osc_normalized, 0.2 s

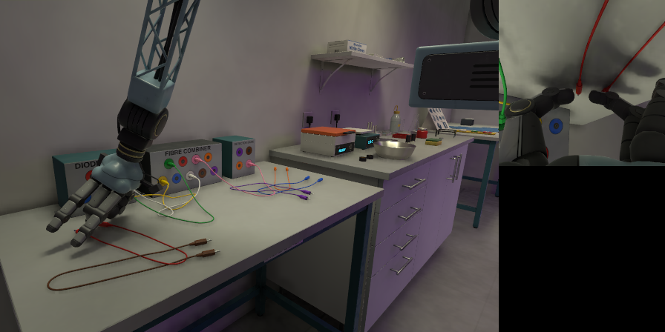R 779 407 23, 34 26 -91, -48 87 7, 23, tips 0 -25 158, 30 125 157, 0 22 160, -30 124 157. Camera 68 702 330, 62 -74 -24, -76 -65 2

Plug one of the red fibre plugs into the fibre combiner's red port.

[0.002, -0.007, -0.021, 0.000, 0.000, -0.001, 0.69, 0.000, 0.000, 0.000, 0.000, 0.000, 0.000, 0.000, 0.000, 0.000, 0.000, 0.000, 0.000]
